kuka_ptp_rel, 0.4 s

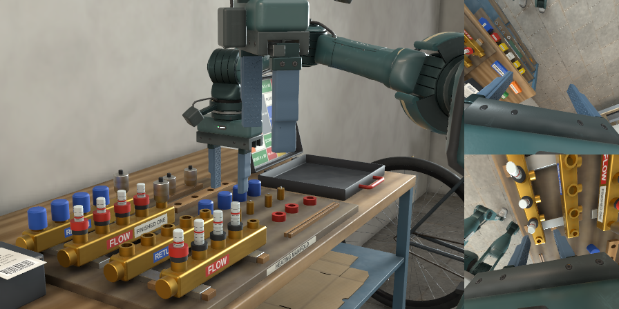R joints 109 54 -107 107 -81 85 6, 444 -251 162, 1 0 -100, 71 -71 1, 47. L joints 134 33 -119 74 -55 98 -146, 504 230 362, 0 0 -100, 0 100 0, 110. Torso joints 421. Base. Camera 660 817 480, -20 -95 -24, -98 20 0

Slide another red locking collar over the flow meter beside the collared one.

R: PTP_REL {A1 -0.69, A2 17.20, A3 -1.85, A4 10.15, A5 -5.76, A6 0.65, A7 -6.05}
